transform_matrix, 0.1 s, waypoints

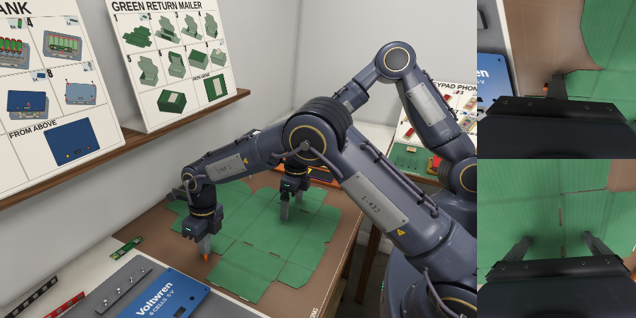R 475 -97 15, 0 0 -100, 1 -100 0, 110. L 593 199 12, 0 0 -100, 0 -100 0, 0. Base. Camera 192 696 593, 46 -77 -45, -86 -52 0
right matrix: 1.000 0.008 0.001 0.475 0.008 -1.000 0.001 -0.097 0.001 -0.001 -1.000 0.015; gripper: 0.110
left matrix: 1.000 0.004 -0.002 0.593 0.004 -1.000 0.000 0.199 -0.002 0.000 -1.000 0.012; gripper: 0.000
base: 0.000 0.000 0.000

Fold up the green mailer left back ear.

right matrix: 1.000 0.000 -0.001 0.474 0.000 -1.000 0.001 -0.098 -0.001 -0.001 -1.000 0.004
left matrix: 1.000 0.000 0.001 0.593 0.000 -1.000 0.000 0.192 0.001 0.000 -1.000 0.013
